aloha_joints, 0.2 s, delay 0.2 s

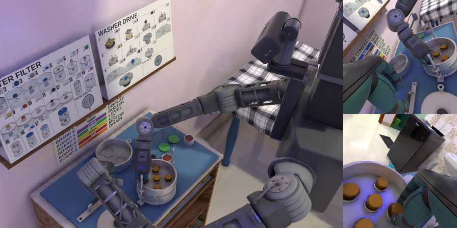R joints 57 10 -74 52 97 -67 -80, 539 25 96, -1 1 -100, -33 94 2, 13, tips 14 26 125, 15 64 126, 7 44 66, -10 42 59. L joints 53 41 -50 79 88 -72 -50, 603 211 247, 0 0 -100, -29 96 0, 26, tips 15 -26 124, 21 -67 126, 4 -67 125, -13 -68 121. Torso joints 457. Base. Camera 156 933 1390, 23 -69 -68, -93 -37 7
[0.929, 0.723, -0.866, 1.380, 1.545, -1.261, -0.870, 0.27, 0.015, -0.026, 0.124, 0.021, -0.067, 0.126, 0.004, -0.067, 0.125, -0.013, -0.068, 0.121, 0.996, 0.177, -1.294, 0.916, 1.693, -1.166, -1.396, 0.13, 0.014, 0.026, 0.125, 0.015, 0.064, 0.126, 0.007, 0.044, 0.066, -0.010, 0.042, 0.059, 0.457, 0.000, 0.000, 0.000]

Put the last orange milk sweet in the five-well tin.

[0.930, 0.723, -0.866, 1.380, 1.545, -1.261, -0.869, 0.28, 0.015, -0.026, 0.124, 0.021, -0.067, 0.126, 0.003, -0.068, 0.125, -0.013, -0.068, 0.121, 0.996, 0.180, -1.294, 0.919, 1.692, -1.166, -1.394, 0.22, 0.014, 0.022, 0.125, 0.015, 0.072, 0.126, 0.007, 0.043, 0.069, -0.010, 0.041, 0.062, 0.457, 0.000, 0.000, 0.000]
